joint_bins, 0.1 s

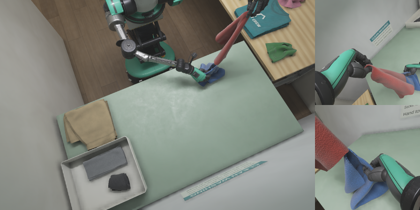R joints 101 6 -96 63 81 -20 71, 663 215 64, -9 79 -61, 99 16 5, 0, tips 30 57 117, 16 59 126, 4 48 121, -13 51 122, -27 52 110. L joints 135 42 -53 53 77 -95 -5, 610 342 487, 27 -8 -96, -92 27 -29, 0, tips 17 -44 123, 25 -58 127, 4 -54 126, -13 -48 121, -28 -50 110. Torso joints 136. Base. Camera 1059 -291 1206, -27 9 -96, 38 92 -2

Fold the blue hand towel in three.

128 128 128 128 128 128 128 0 128 128 128 128 128 128 128 128 128 128 128 128 128 128 128 128 128 128 128 128 128 128 0 128 128 128 128 128 128 128 128 128 128 128 128 128 128 128 128 128 128 128
